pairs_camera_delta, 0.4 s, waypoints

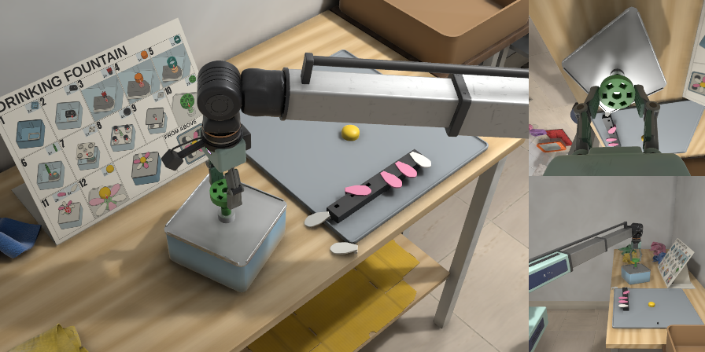R -70 24 1284, 0 69 73, -52 -62 59, 53. Base. Camera 1109, 0 -69 -72

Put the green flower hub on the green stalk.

position x=+0 y=+8 z=+8 rotation rx=+0.2 ry=+0.0 rz=+0.0 grip=-10 | base forward=+0 left=+0 turn_left=+0.0
